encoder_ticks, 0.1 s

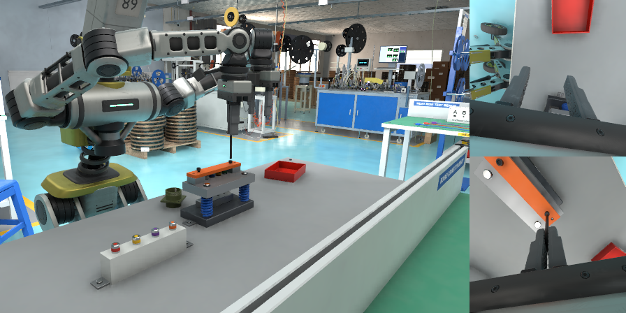R joints 118 -10 -101 52 -58 95 -1, 458 94 999, 0 0 -100, -88 47 1, 5. L joints 141 63 -116 105 -63 104 -49, 375 310 1022, 0 0 -100, 100 0 0, 50. Torso joints 284. Base. Camera 1033 -564 1143, -63 74 -24, 75 66 2
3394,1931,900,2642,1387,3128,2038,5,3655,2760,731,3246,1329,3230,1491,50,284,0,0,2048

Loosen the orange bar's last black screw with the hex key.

3410,1924,865,2634,1422,3119,2369,0,3655,2760,731,3246,1329,3230,1490,50,284,0,0,2048
